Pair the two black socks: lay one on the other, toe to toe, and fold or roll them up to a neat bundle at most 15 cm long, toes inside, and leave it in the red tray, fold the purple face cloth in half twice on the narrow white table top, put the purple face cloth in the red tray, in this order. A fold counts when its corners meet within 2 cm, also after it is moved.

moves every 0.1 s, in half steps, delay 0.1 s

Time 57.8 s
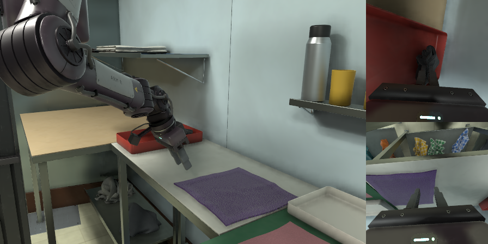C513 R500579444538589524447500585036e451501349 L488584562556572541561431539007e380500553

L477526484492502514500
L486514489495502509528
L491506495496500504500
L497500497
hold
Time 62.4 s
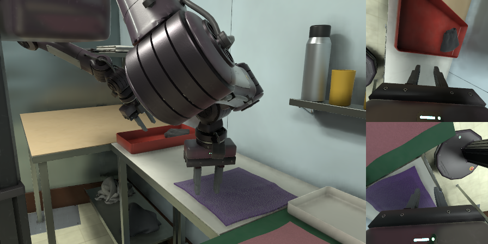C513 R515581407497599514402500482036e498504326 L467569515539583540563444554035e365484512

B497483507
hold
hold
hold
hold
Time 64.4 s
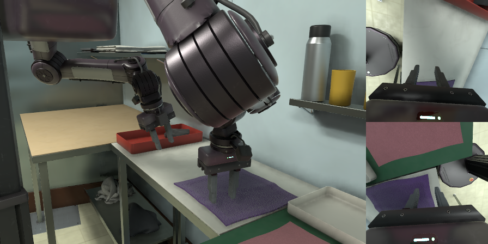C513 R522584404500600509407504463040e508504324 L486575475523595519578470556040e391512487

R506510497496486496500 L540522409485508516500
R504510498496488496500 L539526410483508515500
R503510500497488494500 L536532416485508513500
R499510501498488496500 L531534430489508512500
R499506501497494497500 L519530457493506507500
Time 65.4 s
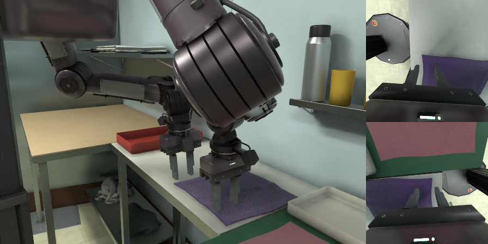C513 R524588403504600505414506449040e510504325 L499588446508600500586493551040e417520467

L497498500
hold
hold
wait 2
R497498503 L496498502
hold
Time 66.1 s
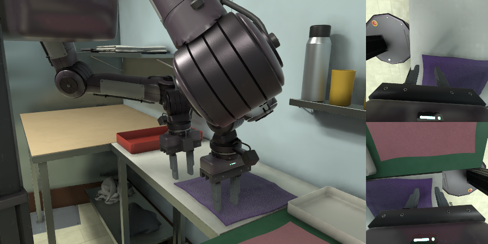C513 R524588403504600505414506449040e510504325 L499588446507600500586493551040e417520467

R497498500
L497500500
hold
R499506501 L497506500
R496516504500498500500 L497516500
R496526507 L497526500500498500500
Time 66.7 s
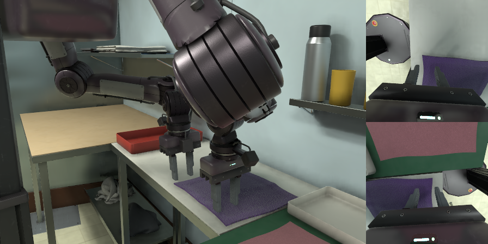C513 R524589404504600505414506449040e510505326 L499589446507600500586494551040e417520467

R497532506 L497532503
R497528503499498499488 L496530502500500500488
R497520500 L497520500
R500510500501500499479 L500508500500500497479
R504502504503500497500 L504502504501500496500
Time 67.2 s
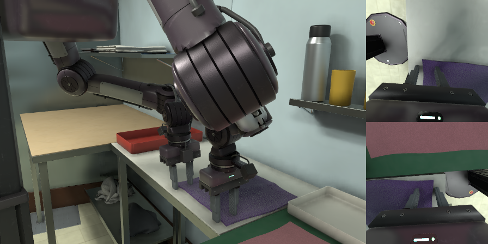C513 R524596405505600505415506448040e510506328 L499596446507600501585493551039e418518470

R507500504503500494472 L506504506501500496479
R509502505503500494500 L504504504503500497500
R506500506506500494492 L504502504504500496494
R504500504504500493494 L506502506504500493494
R503502503504500493500 L503504506504500490500
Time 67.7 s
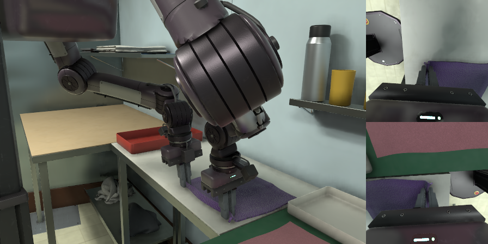C513 R527596406510599508415513448005e510505326 L501596448512599504585488551006e418518472

R504500504505500491500 L503504506507500490500
R503500503505500491500 L500502503504500493500
L499502501501500496490
R500500500501500499490
hold
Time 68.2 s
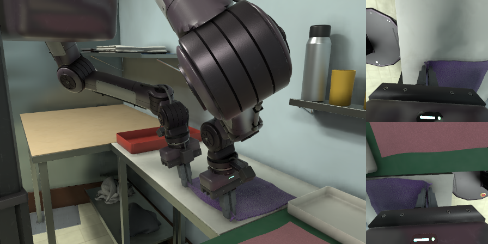C513 R527596407515598512416519449004e511502323 L502596448519598507584481551005e416517476

hold
R494488500 L492490500
R489472500 L484476502499498499500
R482452502503498500500 L476456499
R475436503506496500500 L466438498498498496500
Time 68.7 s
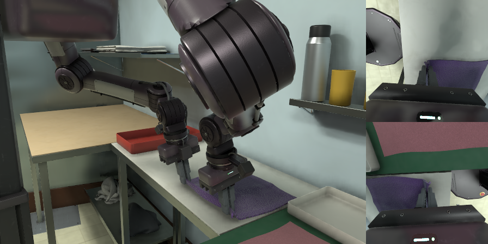C513 R526592407515598512416519449004e511502322 L501593448519598506584481551005e414517477

R476430508506496500500 L466430501
R483430512504498501500 L472430506498498496500
R506434520504498501500 L496432516
R527446526504496501500 L522442526498498496500e516516437
R545476532504496501500 L543474533e528506471
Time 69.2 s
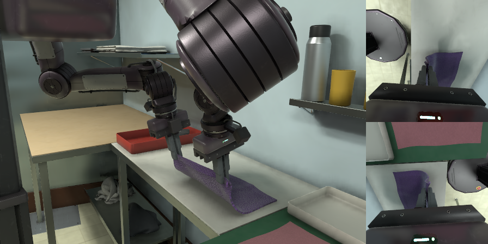C513 R524573411514597518418522447004e512500321 L496574450523597505582478553005e405520470

R553506534504496501500 L553506534498498496500e536490520
R550530531506496500500 L553530534
R542546529506498500500 L545546532497498494500
R533552523506498500500 L535552528
R526548516506496497500 L527550521500498494500
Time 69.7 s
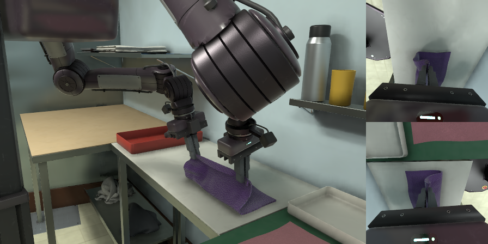C513 R538580419511597522419522446004e515503328 L510580459525597502581478555005e413519473

R517536511 L519538515500498494500
R509522505503498500500 L510524510
R503510503 L503512506
hold
hold
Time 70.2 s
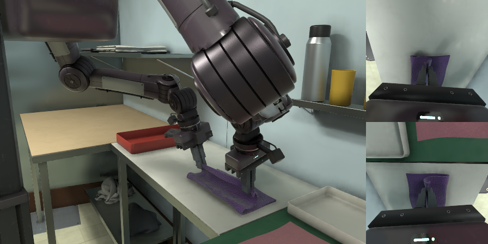C513 R541587422511596525420524444004e515505331 L514587462527596502580476555005e416516477

hold
R504500504 L503500506
R512502511 L510502513
R517506517500498500500 L515506517500498500500
R519508521 L515510519
R520512519500498497500 L515512519501496499500
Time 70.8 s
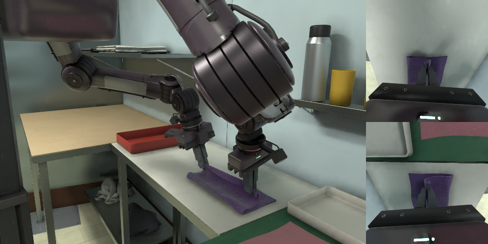C513 R544588424511596525421524444004e516506333 L516588464527596502580476556005e418516477

R517514517500498497516 L515514517501496499515
R513514512 L510514513
R509510508500498500500 L506510508
R503504506
hold
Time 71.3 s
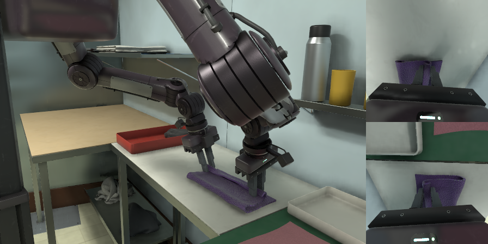C513 R549592428511596525422524442020e517508339 L520592468527596503578476557020e422514478

R497496500 L500496500
R500492500501500499522 L499494501499498499522
R503486503503500497500 L503488503501498496500
R506482506504500493500 L506482506504500493500
R513478510507500490500 L513478510505502491500
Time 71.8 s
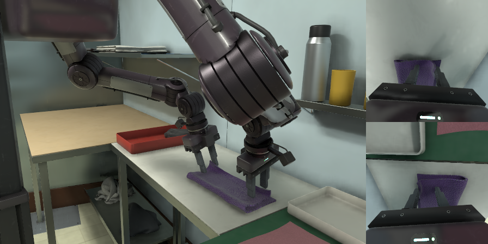C513 R550591429512596526422525443042e517507339 L521591468529596504578475558042e422514478

R519478515507500490500 L519478515507500490500
R526480519505500489500 L527480518508500489500
R529482519505498489504 L529482522508504489519
R522482515503482491500 L517480522506518494500
R509484505496464496500 L505476521504536501500
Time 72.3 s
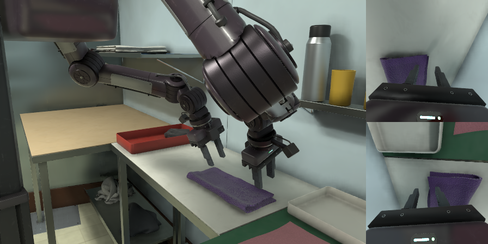C513 R556585433521593532426536444042e519506338 L527586473538592510576464554042e423512482

R497484494490454496500 L492474526506548506500
R491484486489448497500 L484476529506554506500
R487488482489444497500 L477480530506556506500
R483494481489444497500 L472482532506558506500
R481498479489446497500 L471484530506558506500
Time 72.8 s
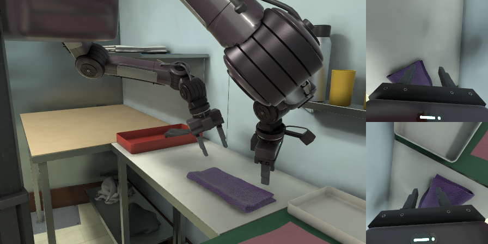C513 R556582432510595531459532415046e525501339 L526580480536593498593465514061e424506490

R483500478487446496500 L472488532504556507500
R484502479490444496500 L471492533506556508500
R484504482490444496500 L472492532507558507500
R484508482489446497500 L474496533506558506500
R485512483487446496500 L472500535506556506500
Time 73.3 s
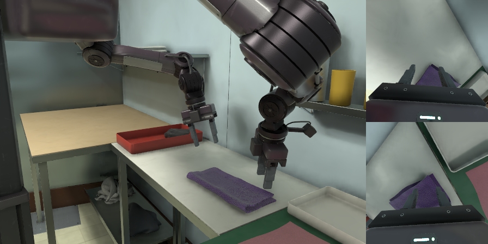C513 R552583426498597523510523403046e530497341 L519577489524596486587472460061e428497498

R490516487489448497500 L475502532506552506500
R493516493491454497500 L479504527504546504500
R494514497494468497500 L485508519503532503500
R497510497496482499500 L488510513503518503500
hold
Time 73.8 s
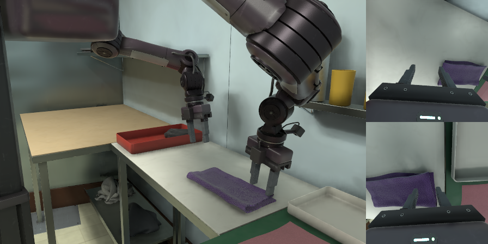C513 R550587423493599512552514416046e533496347 L513578497512598482562478424061e434490500

hold
hold
hold
R497510500
R497522500
